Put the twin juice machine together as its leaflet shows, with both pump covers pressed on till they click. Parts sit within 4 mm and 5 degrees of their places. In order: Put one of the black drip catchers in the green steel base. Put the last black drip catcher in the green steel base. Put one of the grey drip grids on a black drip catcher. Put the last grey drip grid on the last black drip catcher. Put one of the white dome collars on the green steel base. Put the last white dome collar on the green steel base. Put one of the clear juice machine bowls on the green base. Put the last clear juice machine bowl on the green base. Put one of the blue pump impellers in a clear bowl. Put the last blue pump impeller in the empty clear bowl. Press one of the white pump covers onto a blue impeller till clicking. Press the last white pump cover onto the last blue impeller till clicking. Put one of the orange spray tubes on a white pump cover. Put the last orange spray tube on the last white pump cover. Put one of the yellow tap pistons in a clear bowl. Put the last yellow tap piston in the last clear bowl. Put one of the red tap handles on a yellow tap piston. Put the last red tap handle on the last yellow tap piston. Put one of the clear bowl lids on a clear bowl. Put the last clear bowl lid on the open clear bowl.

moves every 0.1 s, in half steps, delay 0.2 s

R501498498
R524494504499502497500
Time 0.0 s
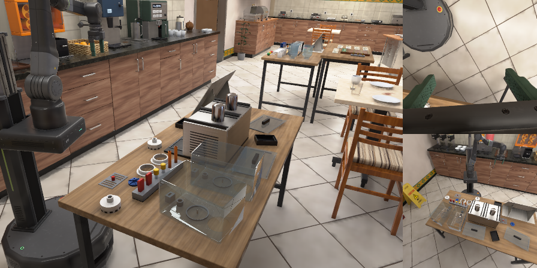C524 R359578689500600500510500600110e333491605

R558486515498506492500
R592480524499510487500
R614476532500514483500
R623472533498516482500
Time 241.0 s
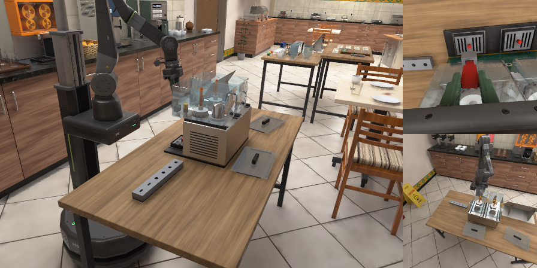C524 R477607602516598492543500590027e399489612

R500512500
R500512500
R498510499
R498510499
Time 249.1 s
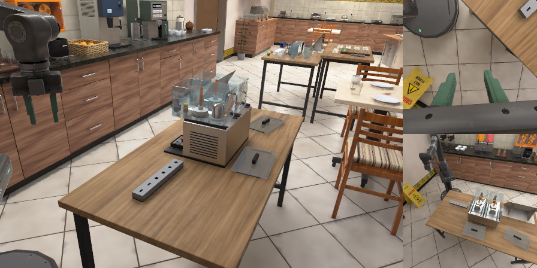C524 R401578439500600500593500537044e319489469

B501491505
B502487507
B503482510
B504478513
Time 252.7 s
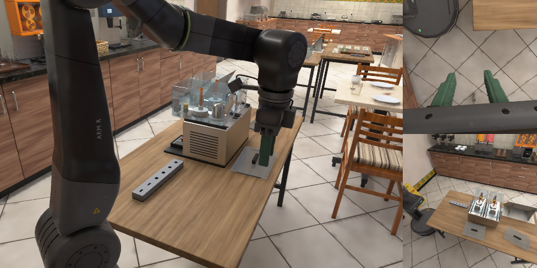C524 R547578398500600500536500593044e469489358

B510440534
B510443533
B510445531
B509448529
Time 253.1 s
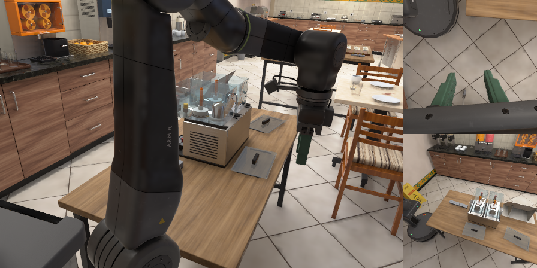C524 R567578402500600500526500597044e493489354

B508451527
B507455525
B507459524
B506462522
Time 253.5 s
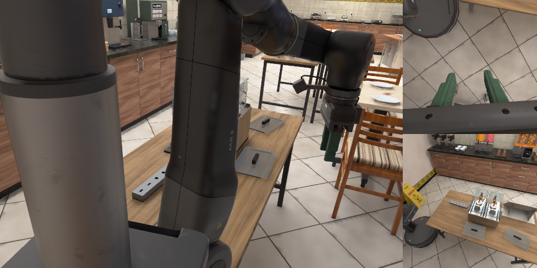C524 R581578406500600500519500598044e509489353

B506466519
B505470517
B504474515
B503477513
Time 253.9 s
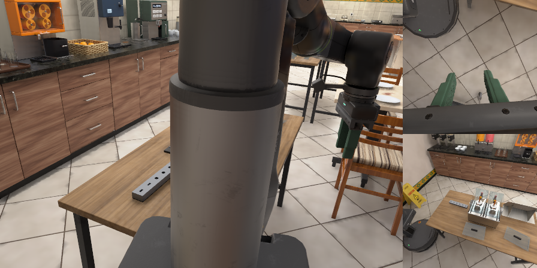C524 R593578410500600500512500599044e527489353

B503481510
B502486507
B501491505
B501495503
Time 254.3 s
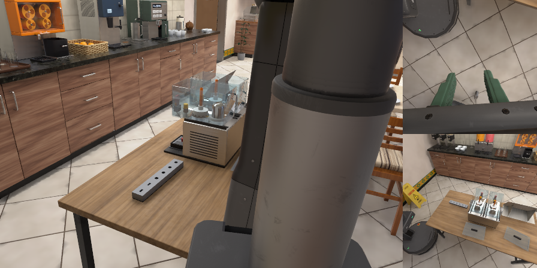C524 R599578413500600500509500600044e534489353

hold
hold
hold
hold
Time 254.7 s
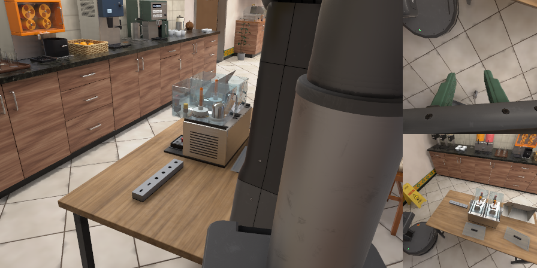C524 R599578413500600500508500600044e536489353

B501498502
B502494506
B503489511
B504484516
B505479521
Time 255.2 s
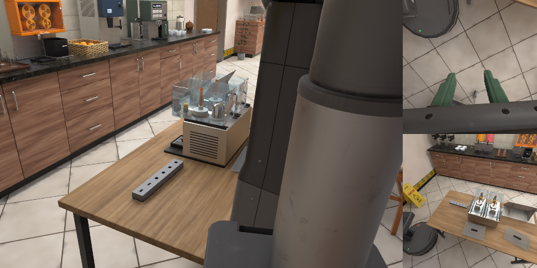C524 R599578414500600500507500600044e538489354

B506474526
B508470530
B509465534
B510461538
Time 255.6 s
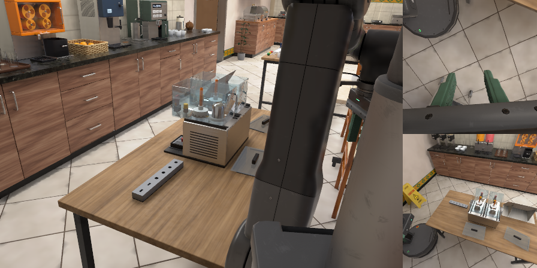C524 R603578420500600500500500600044e547489356

B512458543
B513454547
B514450550
B515447553
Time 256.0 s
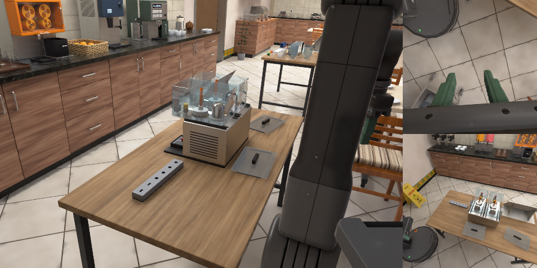C524 R609578432500600500488500599044e561489361

B517444557
B518441560
B519438563
B519436565
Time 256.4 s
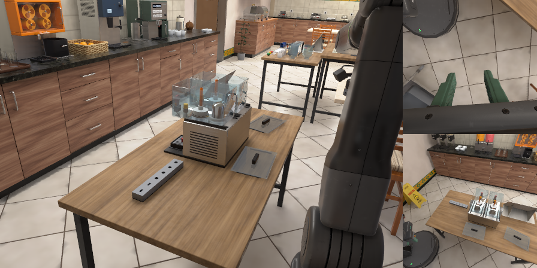C524 R615578449500600500472500596044e580489372

B520434567
B520432568
B521431570
B522430571
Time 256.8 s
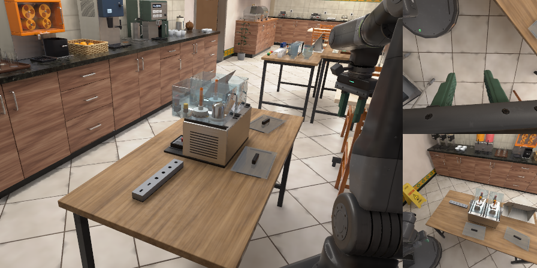C524 R618578470500600500454500589044e599489388

B522429572
B522428573
B522428573
B522428573
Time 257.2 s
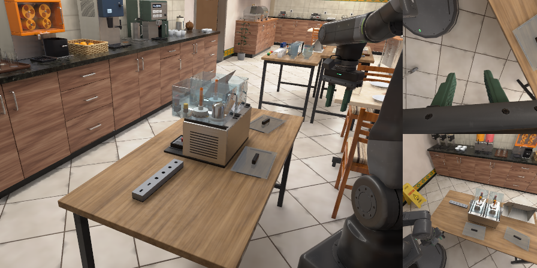C524 R617578494500600500436500577044e616489409

B522429572
B522430572
B521431570
B520432569
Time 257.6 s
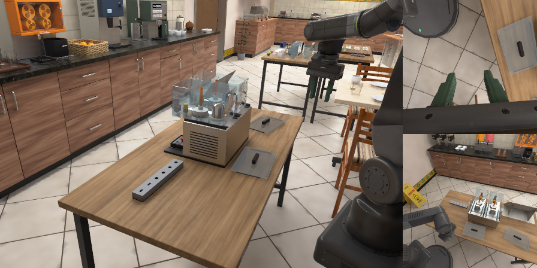C524 R610578517500600500420500561044e627489434

B520433567
B520435565
B519438563
B517441560
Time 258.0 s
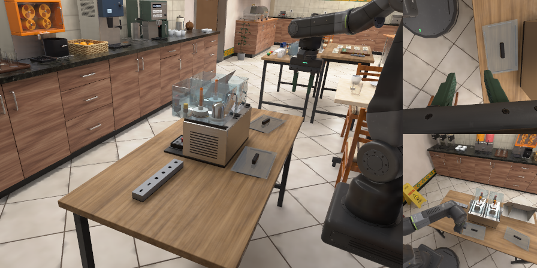C524 R599578536500600500410500543044e633489459

B516444557
B516447554
B515450551
B513453547
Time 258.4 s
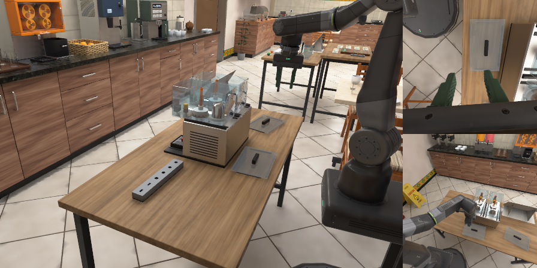C524 R588578550500600500404500528044e634489475

B512457543
B511461539
B509465535
B508470530
